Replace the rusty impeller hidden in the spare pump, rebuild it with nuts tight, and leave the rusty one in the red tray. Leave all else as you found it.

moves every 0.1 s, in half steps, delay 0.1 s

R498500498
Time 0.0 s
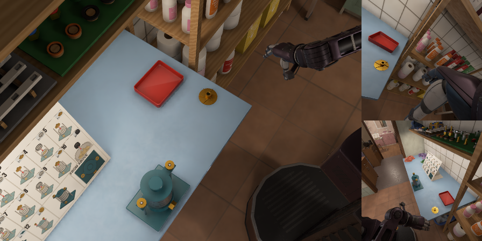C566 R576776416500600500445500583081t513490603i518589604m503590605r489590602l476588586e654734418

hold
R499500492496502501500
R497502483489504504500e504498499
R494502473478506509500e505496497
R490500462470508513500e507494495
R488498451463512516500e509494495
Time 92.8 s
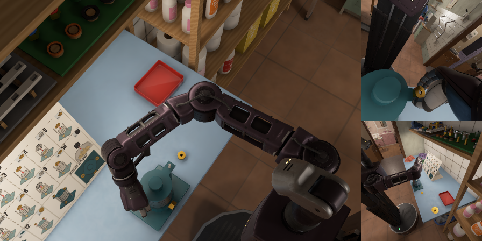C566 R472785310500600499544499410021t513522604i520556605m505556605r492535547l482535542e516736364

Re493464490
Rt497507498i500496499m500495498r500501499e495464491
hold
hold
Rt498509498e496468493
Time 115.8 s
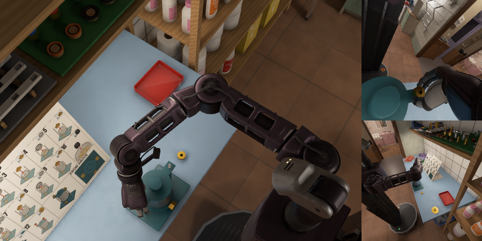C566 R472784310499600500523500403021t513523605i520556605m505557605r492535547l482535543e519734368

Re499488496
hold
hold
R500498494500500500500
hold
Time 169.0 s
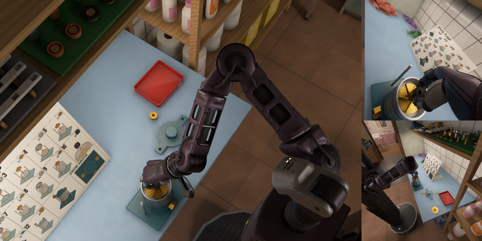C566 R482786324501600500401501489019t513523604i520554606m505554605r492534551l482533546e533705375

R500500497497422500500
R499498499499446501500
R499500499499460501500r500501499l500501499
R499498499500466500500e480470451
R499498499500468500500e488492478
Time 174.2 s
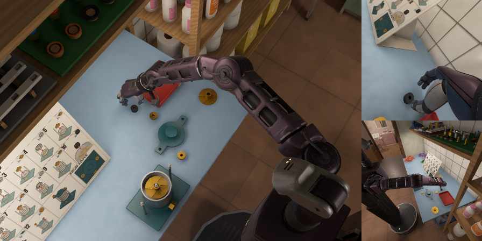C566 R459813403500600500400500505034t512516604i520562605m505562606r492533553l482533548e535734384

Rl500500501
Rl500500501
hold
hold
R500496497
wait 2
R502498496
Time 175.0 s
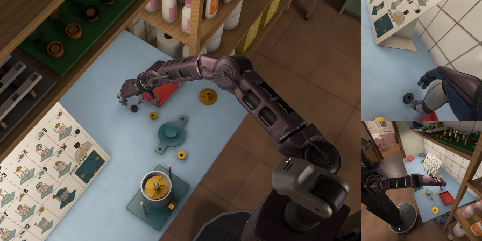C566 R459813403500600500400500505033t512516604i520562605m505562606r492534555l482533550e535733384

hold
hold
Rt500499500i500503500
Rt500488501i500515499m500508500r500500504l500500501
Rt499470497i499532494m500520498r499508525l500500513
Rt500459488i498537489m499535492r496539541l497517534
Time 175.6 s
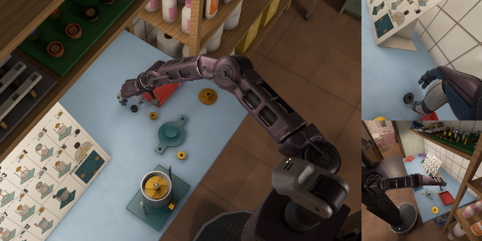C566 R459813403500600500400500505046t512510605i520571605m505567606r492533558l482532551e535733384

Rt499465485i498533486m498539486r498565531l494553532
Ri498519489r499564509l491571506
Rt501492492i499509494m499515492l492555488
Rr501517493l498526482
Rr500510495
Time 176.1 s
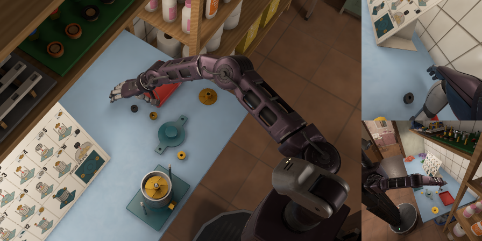C566 R459813403500600500400500505081t512470590i518610590m503610592r489603592l473601575e535733384

hold
hold
Re514516512
hold
hold
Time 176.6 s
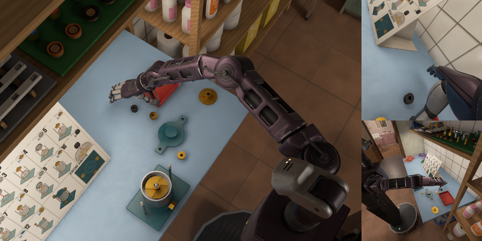C566 R459813403500600500400500505081t513469589i517610590m503611591r489611588l474605570e536734385

Re516526509
Re527548518
Re530550516
Re521538508
Re512534505
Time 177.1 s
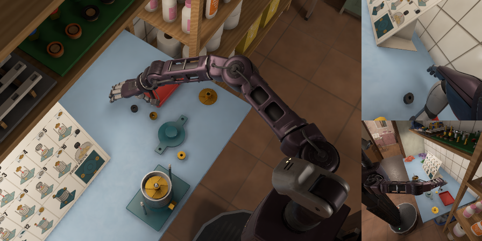C566 R459813403500600500400500505081t513469589i517610590m503611591r489611588l474605570e541742388

R499498496e515538502
Re511542501
Re511542498
Re512542495
Re509542492
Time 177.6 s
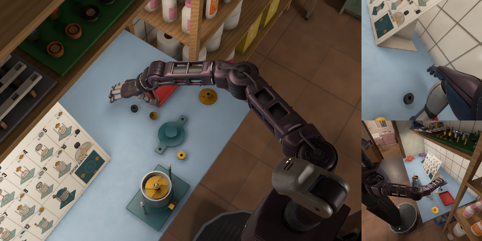C566 R459813403500600500400500505081t513469589i517610590m503611591r489611588l474605570e545751388

Re506542489
R500498494t500502503i500494505m500494504r500495504l502496505e504544486
R504490480t500504505e511552485
R505480463501502501500t500504504i500494505m500494504r500495504l502496505e513574472
R510466448501506501500t500503503i500496503m500496503r500495503e507598448
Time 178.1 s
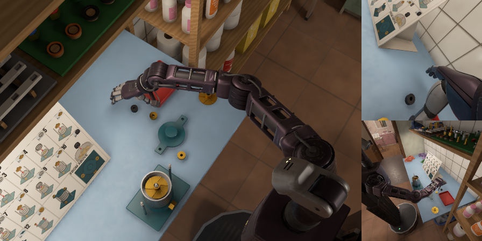C566 R460812401500600500400500505081t513472592i517605594m503606595r489607591l475601574e547763385

R520454439501510501500i500498501m500498502e497608425
R525452438501510501500t500502501e489592419
R518468457501508501500i500499500e489554443
Rt500502501i500497501m500499500
Rt500500501i501500500m500499500
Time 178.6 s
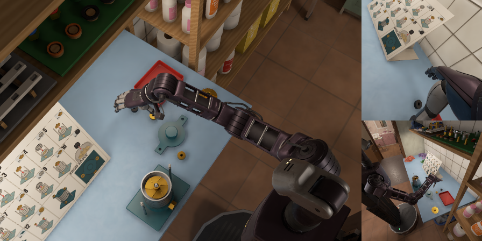C566 R464803389498600500401498512081t513475594i517602596m503603597r489603593l476600576e547785370

Rt500501500i500500501
Rt500505502i500498501m500498501
Rt500501500i500501500m500501500
hold
hold
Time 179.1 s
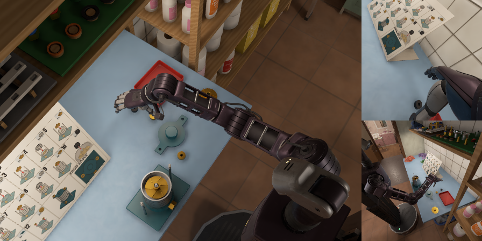C566 R464803388499600501401498511081t513478596i518601597m503602597r489603593l476600576e546785369

R504492486500492500500e507494510
R507484472500482500500e514488522
R512474460500474500500e519480534
R517468447500466500500e522472539
R519462440500462500500e519468539
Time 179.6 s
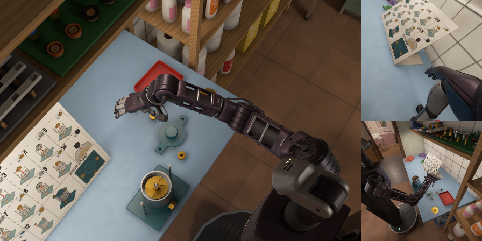C566 R465799383498600501400498498081t513477596i518603596m503603597r489603593l476600576e549783373

R519462437499460499500e514466533
R519462437499460499500e508464530
R520462439499460499500e504464526
R520462439499460499500e500464524
R519462437499460499500e495462521
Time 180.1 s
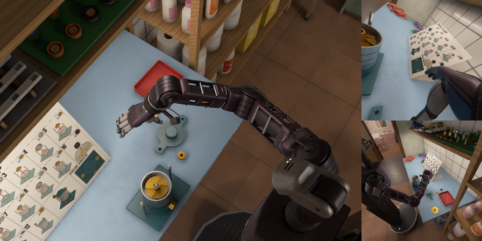C566 R470790368499600500407499464081t513477595i518603596m503603597r489603593l476600576e552774381

R519462437500460500500e493456522
R516462437499460501500e492454521
R518464436497460500500e489452518
R519466437499460499500e485452513
R519470437499460499500e482450510
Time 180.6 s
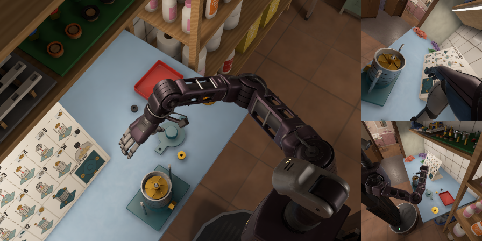C566 R475781352499600500425499434081t513477595i518603596m503603597r489603593l476600576e550763387

R518474436500460500500e480450507
R519478437500460500500e479454503
R519484437500460500500e475456499
R517488439499460499500e476458497
R517490439499460499500e472458493
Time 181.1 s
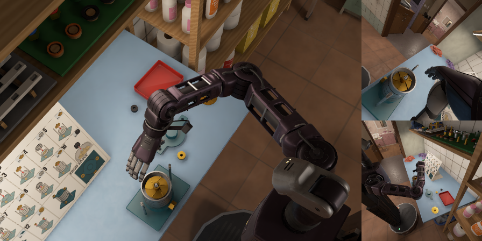C566 R479776337500600500453500412081t513477595i518603596m503603597r489603593l476600576e545751388

R517490441500462500500e472464490
R517492444500464500500e472470487
R515494454500472500500e474476486
R509496465e486476494
R505498479500530500500e514462512
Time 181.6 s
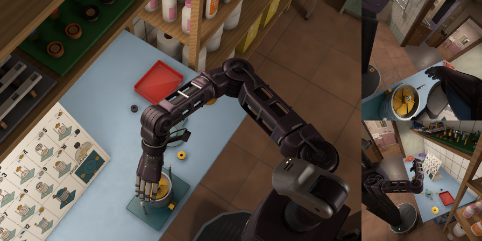C566 R483774324500600500481500402081t513477595i518603596m503603597r489603593l476600576e538742386

R503498492500568500500e531452523
R503498497499562501500
R502498496497536500500
R503498479e502424496
R502502485499510499500e497342473
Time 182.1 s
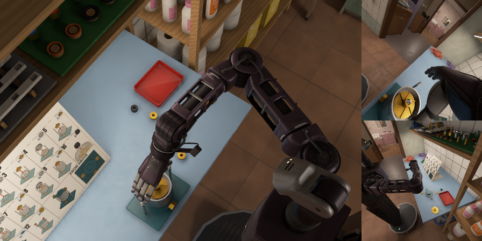C566 R484774322500600499446499416081t513477595i518603596m503603597r489603593l476600576e542734389

R498500504500518500500e506324459
R496496514501522501500e509366457
R500498506501518501500e502412458
R500500500500516500500e497428455
R499500499500516500500e496432450
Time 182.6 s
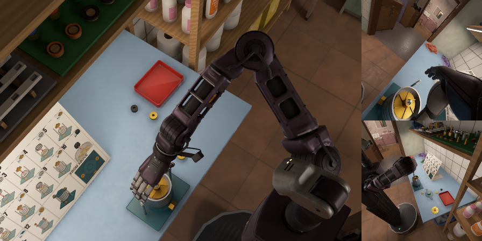C566 R484774322500600499435499424081t513477595i518603596m503603597r489603593l476600576e542701380

R499498499501516499500
R500498497501516499500
R500500497500516500500
R501500499501516501500
R500500497500520500500
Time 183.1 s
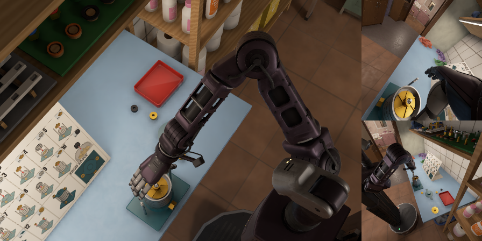C566 R484774322500600499424499434081t513477595i518603596m503603597r489603593l476600576e541687368

R500500497501526499500
R500500497501532499500
R500498497501534501500e492466434
R500498497501534501500e495478453
R500500500500534500500
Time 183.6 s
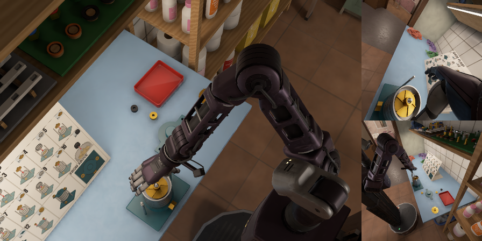C566 R484774322500600499410499456081t513477595i518603596m503603597r489603593l476600576e539677351

R500500500500550500500e493482439
R499500499500576500500e491476406
R499500496501596499500e489480383
R502500496501604499500e489490378
R502508496501578501500e486502421
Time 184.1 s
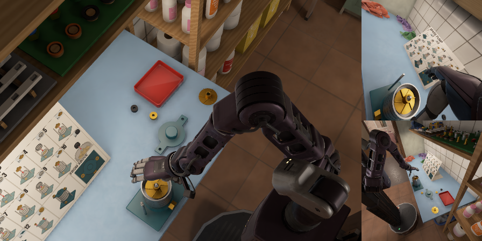C566 R483774322500600500401500516081t513477595i518603596m503603597r489603593l476600576e537672333

R503518497503538506500e477516483
R500526500502510509500e472524525
R501528501504502510500e468528537
R500520497502500509500e477522526
Re491510514
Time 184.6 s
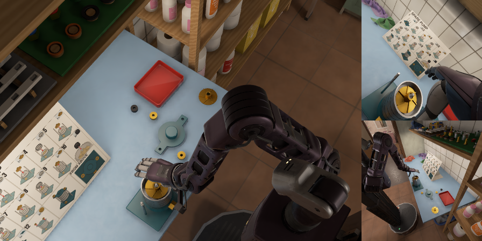C566 R484779322494600503409494541081t513477595i518603596m503603597r489603593l476600576e531675327

hold
hold
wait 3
R500500500
R500502500
hold
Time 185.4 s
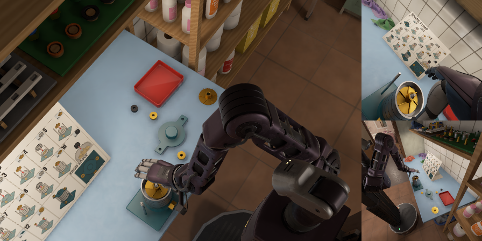C566 R484780322493600503409492541081t513477595i518603596m503603597r489603593l476600576e530677329

hold
R500502500
R500522500e481520520
R499542499e463544539
R497554500e454558547
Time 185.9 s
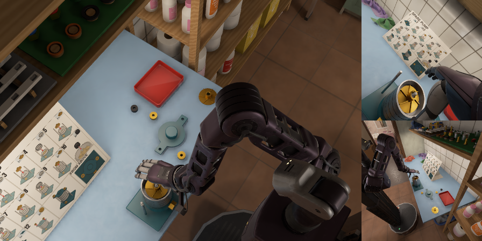C566 R484783322493600503409493541081t513477595i518603596m503603597r489603593l476600576e528679331

R499554501e459560545
R501544499e468552537
R501532499e477540526
R500518497e488522514
Re496508504
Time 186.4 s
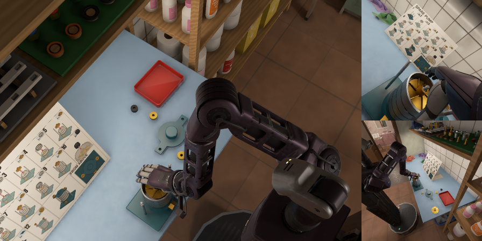C566 R483794322493600503409493541081t513477595i518603596m503603597r489603593l476600576e519692341

hold
hold
R501500499t500505504i500492505m500495504r500497503l500496504
hold
Rt500504503i500492505m500494504r500496503l500495504
Ri500498501m500494504r500495503l500495504
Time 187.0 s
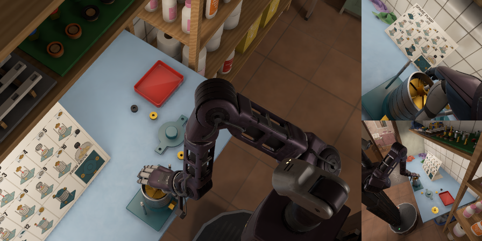C566 R483794322493600503409492541081t513480598i518598599m503600600r489601596l476597579e518693341

Rm500494503r500495503l500496503
Rt500502501m500494503r500495503l500495504
Rt500503501m500493502r500496503l500495503
Rt500504502m500499500r500495503l501495504
Rt500504502r500495502
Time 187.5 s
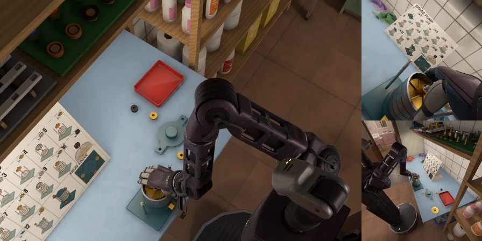C566 R483794323493600503409492541081t513483600i518597600m503593604r490594600l476590585e518693341

Rt500505502r500494501l500499501
Rt500505502r500495500l500499501
Rt500504502r500499500
Rl500497502
Rt500503501l500497502
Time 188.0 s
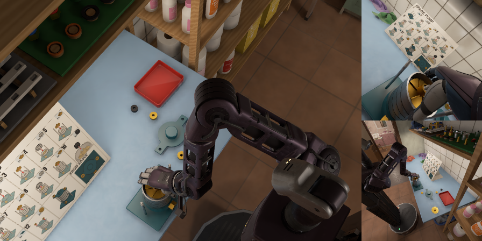C566 R483794323493600503409493541081t513489603i518597600m503593604r489588602l476586587e518693341

Rt500512503i500491503m500496501r500498501l500501499
Rt501527503i499484505m500491501r500496501
Rt501538501i499478506m500487502r500494502
Ri499480505r501493502
Rt501537500i499475506m500483502r501492502l499500500
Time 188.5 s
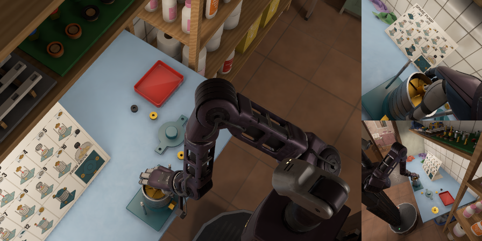C566 R483794322493600503409492541081t513496605i518594601m503592604r489588602l477584588e518693341

Rm500482502
Rt500536500i500475507r501493501
hold
hold
R501496499e502500509
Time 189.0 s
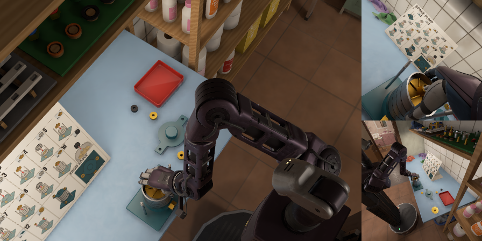C566 R483794322492600503409492541081t514495605i518595601m503592604r489588602l477582589e518693341

R501490499501500501500e505500517
R500478500t498538500m501484502l500502499e513492523
R500464500e523484528
R501454499e529478533
R501452499e529478533
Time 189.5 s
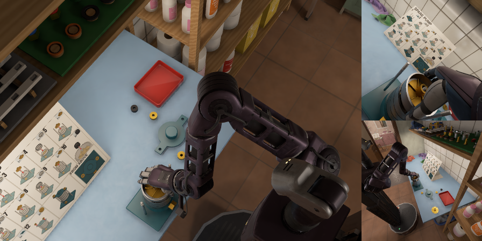C566 R483790323492600503409491541081t513495605i519595602m503592605r488588602l477583589e521692346

R500452497e529480533
R499450501e532484536
R492450518t501538500i497475505r502492501e537494553
R481456541e541508573
R470472568e542532589
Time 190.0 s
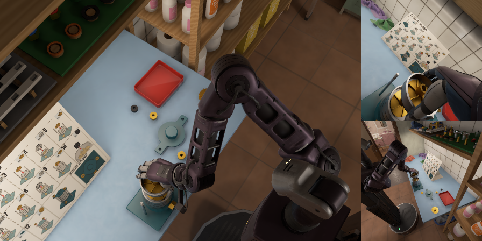C566 R483778324492600504409491541081t512495604i520594602m503592605r488588602l477583588e529688355

R461490586
R458500594i496476505m502484501
R458506594e532536557
R462528586e521560559
R466552576r503491502e511584557
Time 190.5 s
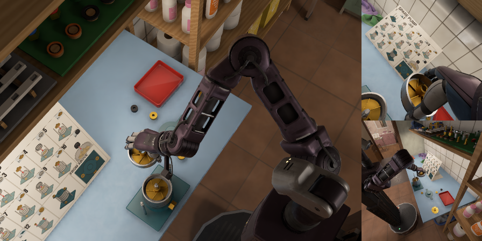C566 R473775345492600503409492540081t512495604i519594602m503592605r488588602l477583588e539696374

R469568571e504596550
R470574565e504592540
R471576564e499578525
R471578561t499538500r503493501e498578518
R473580557e495580512
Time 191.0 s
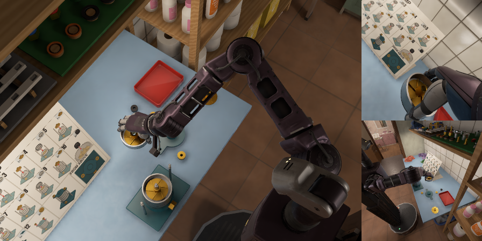C566 R465792365492600503409492541081t513495605i518594602m503592605r489587603l477583588e540717385

R475582552e495576507
R478584544e489570499
R484582533e483562491
R489570518e485554489
R496554504
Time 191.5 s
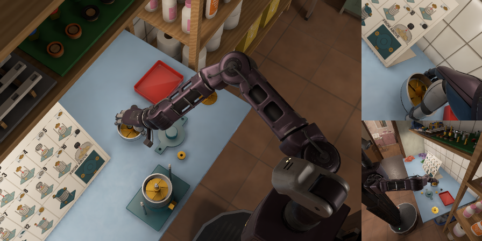C566 R460814379493600503409492541081t513495604i518594602m503592605r489588602l477583588e538735386

R497534497
R499524493
R499510493
Ri496476505m502484501r503492501
hold
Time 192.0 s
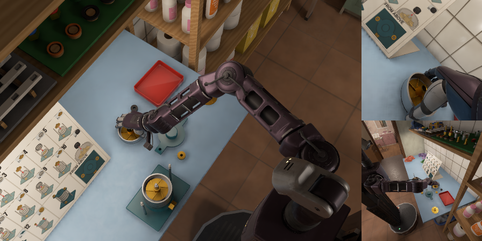C566 R459823380491600504409491541081t513495605i518594602m503592605r489588602l477583588e537743385

hold
R500498497500500500500
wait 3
R500498497500500500500
hold
Rt498537500i496476506m503484501r504491502
hold
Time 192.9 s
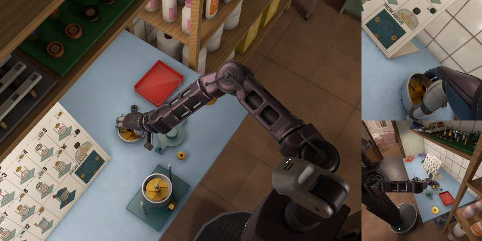C566 R459823380491600503409490541081t513495605i518595602m503592605r489588602l477583588e537743385

hold
R500498497
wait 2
R500500497t498530501i497480505m501487501r502494501
R500504497500498497500t499511502i499493503m501495501r501498501
Rt500499500i500501499m500501499r500501500
R502498496t500498499i500503498m500503498r500503499l500502499
R502480496t500497499i500503497m500505497r500504497l500504498
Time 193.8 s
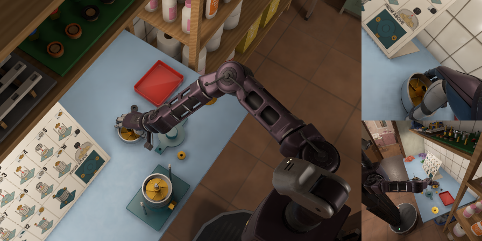C566 R459823380491600503409490540081t512491604i518597600m503593604r489589603l477583588e537743385

R502456496t500489495i500512490m500511492r501513492l500515489
R506426486t499483491i500514489r501510494
R513408472t499487493i500504496m500505496r501509495l500510492
R519406453t499494496i500497502e510428505
R526406439t501499499i500494504l499503497e507426499
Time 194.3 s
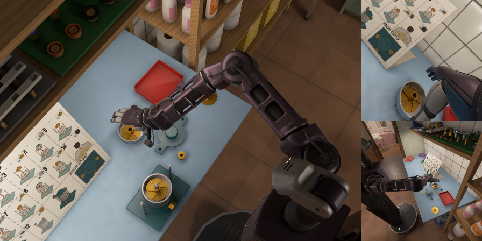C566 R460808376491600503409491540081t511476596i518607593m503604597r490602595l477596580e540734387

R529412431500500497500r500501499l499503497e507434496
R531416429l499503497e507438493
R531416427e502440487
R532420422e501440483
R536430414e494446478
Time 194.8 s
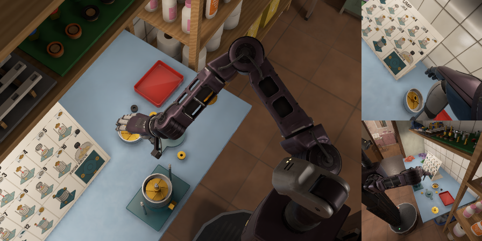C566 R468786359492600503409491540081t513476596i518602596m503603597r490603594l477597578e542717386

R540446407e484456474
R542466400e472464466
R544484396e459462451
R544494396499500499500e451444428
R540502404e450446421
